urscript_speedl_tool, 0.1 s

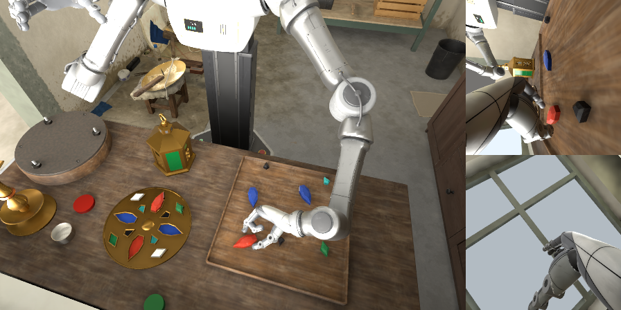R -302 216 507, 43 13 -89, -85 -28 -45, 104, tips 9 -10 133, 25 112 135, 7 113 135, -11 113 131. L 36 768 327, -63 71 -32, 50 4 -87, 24, tips 14 -23 134, 16 -79 136, 7 -47 80, -11 -44 71. Base. Camera 806, -2 77 63, 100 2 0

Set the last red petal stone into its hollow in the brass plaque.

speedl(in_tool([0.000, 0.000, 0.000, 0.00, 0.00, 0.00]), a=5) # right
rq_move(0) # right
set_thumb([0.000, 0.000, 0.000]) # right
set_index([0.000, 0.000, 0.000]) # right
set_middle([0.000, 0.000, 0.000]) # right
set_ring([0.000, 0.000, 0.000]) # right
speedl(in_tool([-0.007, -0.017, 0.053, 0.00, 0.00, 0.00]), a=5) # left
rq_move(196) # left
set_thumb([0.000, 0.000, 0.000]) # left
set_index([0.000, 0.000, 0.000]) # left
set_middle([0.000, 0.000, 0.000]) # left
set_ring([0.000, 0.000, 0.000]) # left
set_base([0.000, 0.000, 0.00])
